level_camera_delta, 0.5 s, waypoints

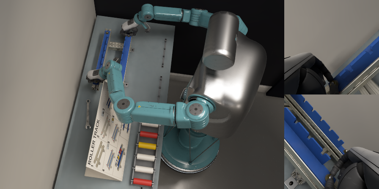R -17 1507 1081, 1 100 0, -100 1 -2, 1, tips 18 35 106, 18 58 107, 6 43 71. L -191 1505 763, -1 100 -4, 99 1 -12, 2, tips 18 -34 106, 18 -58 107, 6 -43 71. Base. Camera 2365, 4 91 42, 100 -4 0

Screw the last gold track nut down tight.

R503501500500630501499t501509495i502490496m500500495 L496499499470569513498t500489495i502509496m500500495 B500500500
